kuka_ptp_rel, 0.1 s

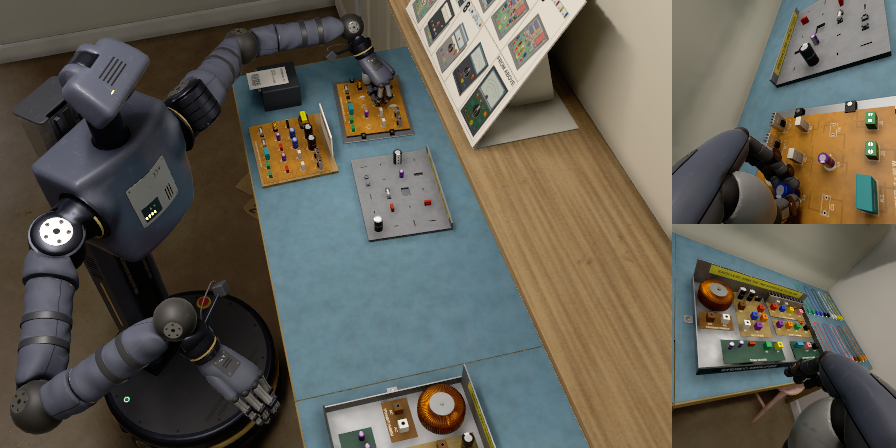R joints 68 57 -46 113 -119 92 -136, 544 -278 224, 0 0 -100, 100 0 0, 96, tips 15 -12 123, 21 106 124, 4 106 125, -13 107 122, -28 104 102. L joints 124 114 -120 64 110 -68 -68, 275 735 37, -1 3 -100, -97 25 2, 5, tips 15 -35 124, 23 -52 124, 5 -59 125, -10 -43 56, -22 -42 51. Torso joints 635. Base. Camera 1069 -729 1486, -35 53 -77, 87 50 -6

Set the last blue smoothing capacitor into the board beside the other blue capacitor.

L: GRIP(7.9)
L: SET_thumb({thumb_x 0.2, thumb_y 1.3, thumb_z 0.1})
L: SET_middle({middle_x -0.2, middle_y -1.0, middle_z 0.0})
